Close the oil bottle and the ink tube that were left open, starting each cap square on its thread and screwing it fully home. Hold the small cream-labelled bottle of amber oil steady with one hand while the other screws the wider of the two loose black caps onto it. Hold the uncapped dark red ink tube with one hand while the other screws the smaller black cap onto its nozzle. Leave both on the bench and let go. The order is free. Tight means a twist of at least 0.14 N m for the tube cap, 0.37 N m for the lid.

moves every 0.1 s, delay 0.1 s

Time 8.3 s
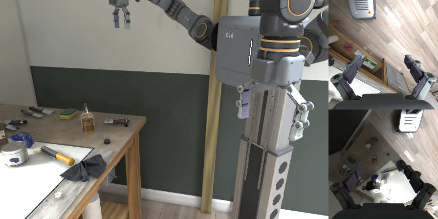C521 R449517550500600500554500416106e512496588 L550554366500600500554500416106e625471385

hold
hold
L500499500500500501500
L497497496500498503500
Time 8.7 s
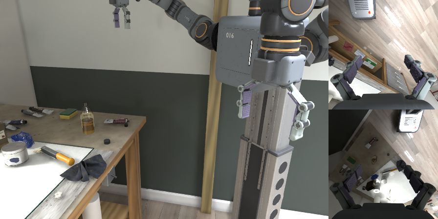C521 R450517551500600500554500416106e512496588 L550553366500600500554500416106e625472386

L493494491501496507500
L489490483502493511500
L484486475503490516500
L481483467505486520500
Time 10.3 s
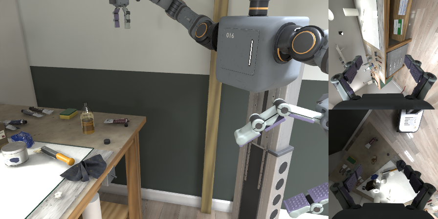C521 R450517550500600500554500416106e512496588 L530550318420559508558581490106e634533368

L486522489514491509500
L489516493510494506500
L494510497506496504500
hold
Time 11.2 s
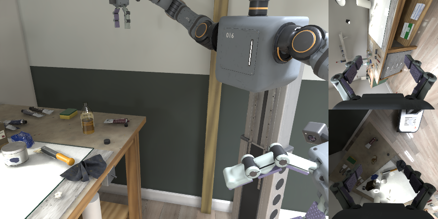C521 R450517550500600500554500416106e512496588 L524558314413548508549587511106e627547369

L502498502
hold
hold
hold
L502499501
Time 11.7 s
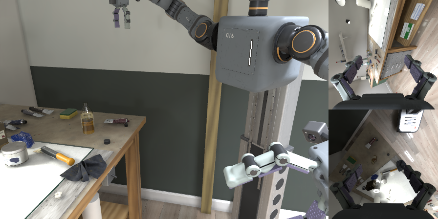C521 R450517550500600500554500416106e512496588 L524558314413548508549587511106e628546369

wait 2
R499500502
R494501505499501502500
R485504511497502505500
R473507517495503507500
R461513524493505509500
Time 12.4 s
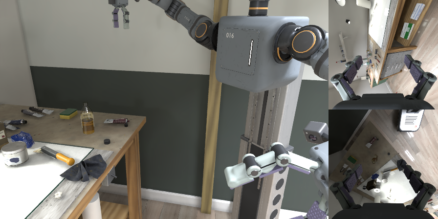C521 R448517551499600499553500415106e511497589 L525558314413548508549587511106e628546369

R451520530493507511500
R444529533492509511500
R439540534493510510500e471556489
R438552532494510508500e467559481
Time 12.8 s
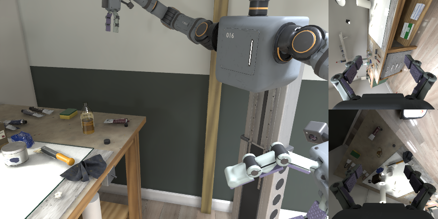C521 R433523560488599491548498412106e505509589 L524558314413548508549587511106e628546369

R439564525496510506500
R442575515498509502500
R449583502501507498500
R456587488503504495500
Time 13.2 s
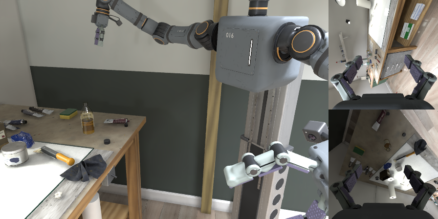C521 R414541569480597486538494408106e495527582 L524557314413548508549587511106e628546369

R465586474506501493500
R475581464507498491500
R483572458508496491500
R491561456509494491500
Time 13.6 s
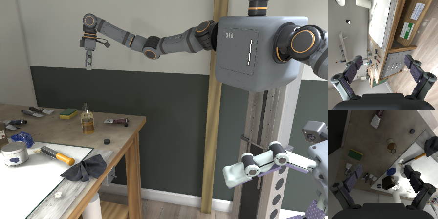C521 R400569564488599489535494407106e484542565 L524558314413548508549587511106e628546369

R496549458508493492500
R499536463507493494500
R500524473505494496500
R501514483
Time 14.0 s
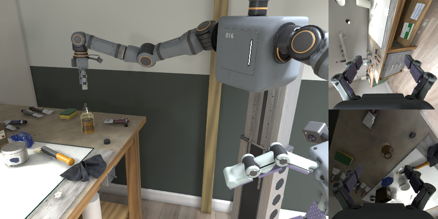C521 R397587550498600497541498409106e478547549 L524558314413548508549587511106e628546369

R502506493502498499500
hold
hold
hold
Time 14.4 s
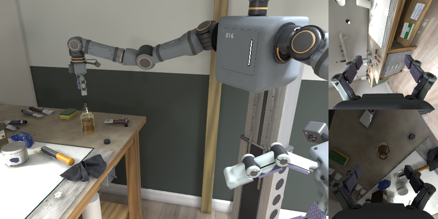C521 R397591546500600500544500410106e478549545 L524558314413548508549587511106e628546369

R501499500
R501501500500500500460
R503516501500500500460
R506532503500500500460
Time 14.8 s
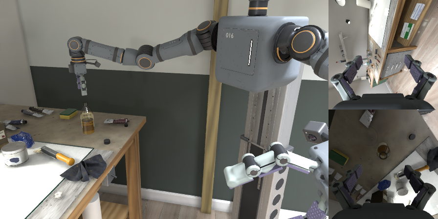C521 R397591546500600500544500410106e477548545 L524558314413548508549587511106e628546369

R507537503500500500460
R506531504500500500460
R504518502499500500469
hold
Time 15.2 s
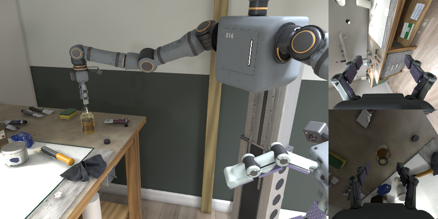C521 R398601546500600500544500410066e479553546 L524558314413548508549587511106e628546369

hold
hold
R502499501500500501460
R501499501500500501460
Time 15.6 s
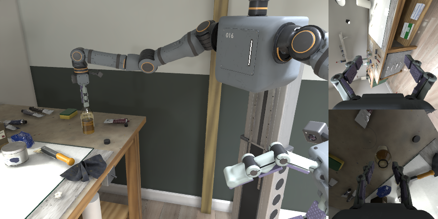C521 R399603547501600500544499410050e480553547 L524558314413548508549587511106e628546369

R501499501500500500460
R501499501500500500466
hold
R502499500
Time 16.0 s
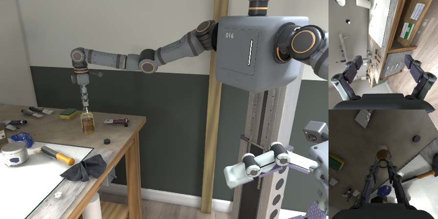C521 R399603547500600500544500410023e480553547 L524558314413548508549587511106e628546369

hold
hold
hold
hold
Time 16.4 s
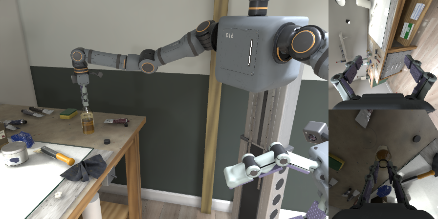C521 R399603547500600500544500410023e480554547 L524558314413548508549587511106e628546369

hold
R503498501
hold
hold
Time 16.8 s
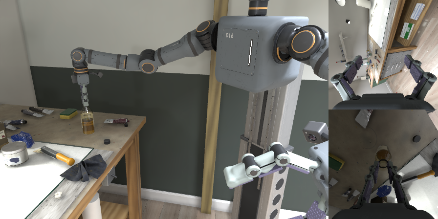C521 R399603547500600500544500410023e480554547 L524558314413548508549587511106e628546369

hold
hold
R502484499 L488505516506501500500
R501471496 L473512532512502501500
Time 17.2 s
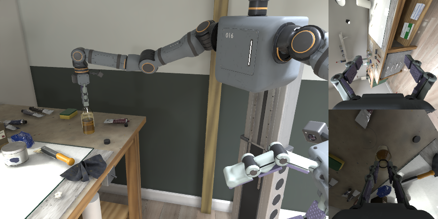C521 R399603547500600500544500410023e480554547 L524558314413548508549587511106e628546369

R499463483500499500500 L459518545517502502500
R498463468500498500500 L453520550518503502500
R497464454 L451520551519503502500
R497465447500498500500 L450521551520503502500
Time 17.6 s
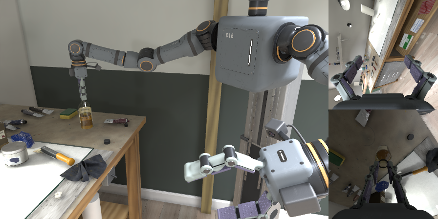C521 R398593541500600500545500411023e479552545 L511563328412544518548584525106e621556371

R497467442500497500500 L451521551520503502500
R498470440 L451521552520503501500
R500475438499497501500 L452520552520503501500
R502480437499497501500 L452520553520503501500
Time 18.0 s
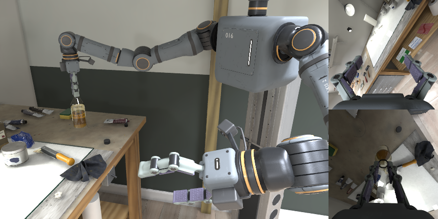C521 R397583522500600501548501412023e475548533 L495571344412537531548578541106e607569377

R505485436499497500500 L453519553520503500500
R508488435499497500500 L453519554520503500500
R511492435499497500500 L454518554520503499500
R514495435499497500500 L455518555520503499500
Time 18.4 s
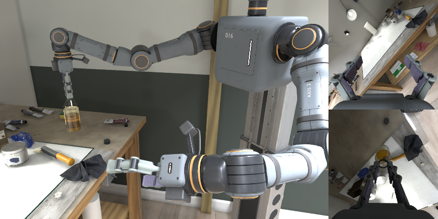C521 R398579501500600500551500414023e474545520 L478577361414529541549567556106e592578387

R517496436499497500500 L456518556520503498500
R519496436499497500500 L456517557520502498500
R521495437500497500500 L457516558520502497500
R522495437500497500500 L458516559520502497500
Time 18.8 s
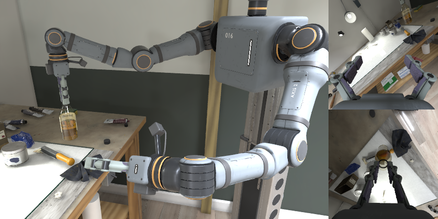C521 R402578480500600500553500415023e476544508 L463583379415520549552551568106e578582398

R522494437499497500500 L459516559520503497500
R522494436499497500500 L460516559520503496500
R522495436499497500500 L460515560519503496500
R524496438499497500500 L461515560519502495500
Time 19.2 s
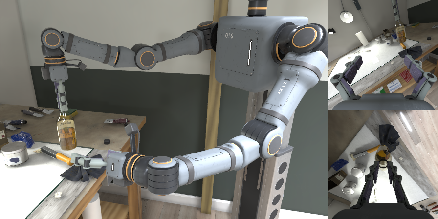C521 R408577460501600500556500417023e479540497 L449588398418511556556533576106e567582409

R529497442499497501500 L462513561519502495500
R534497447499497501500 L464512562519502494500
R539497457 L467511561518502494500
R541497466 L471510557516501493479
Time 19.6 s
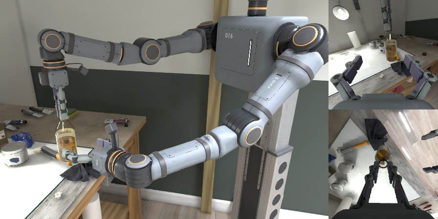C521 R416577440500600500559500419023e483533486 L436593418420503560560513579106e556578418

R539498474 L481507540
R533499479 L491504522505500497500
R523499487
R514498493
